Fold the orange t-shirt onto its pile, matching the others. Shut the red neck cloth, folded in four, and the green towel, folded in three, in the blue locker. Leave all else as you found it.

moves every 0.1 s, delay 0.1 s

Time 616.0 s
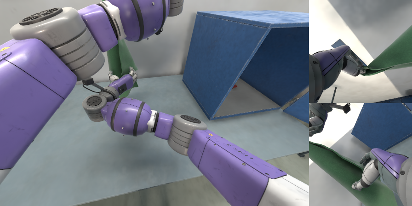C544 R463557361465500594594500535073t515503624i521590625m504591625r487591622e525567287 L464494374400496497503515401000t518462625i521448626m504454626r487453622e463513300 E500545

hold
hold
hold
hold
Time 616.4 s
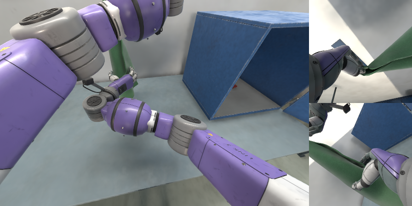C544 R463557361465500594594500535073t515503624i521590625m504591625r487591622e525567287 L464494374400496497503515401000t518462625i521448626m504454626r487453622e463513300 E500545

hold
hold
hold
hold
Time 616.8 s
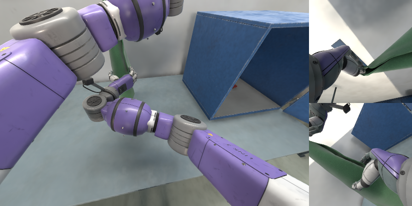C544 R463557361465500594594500535073t515503624i521590625m504591625r487591622e525567287 L464494374400496497503515401000t518462625i521448626m504454626r487453622e463513300 E500545

hold
hold
hold
hold
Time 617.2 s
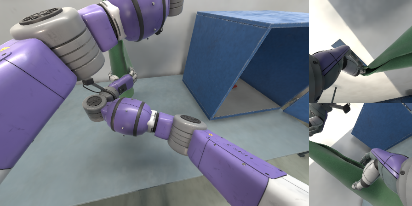C544 R463557361465500594594500535073t515503624i521590625m504591625r487591622e525567287 L464494374400496497503515401000t518462625i521448626m504454626r487453622e463513300 E500545

hold
hold
hold
hold
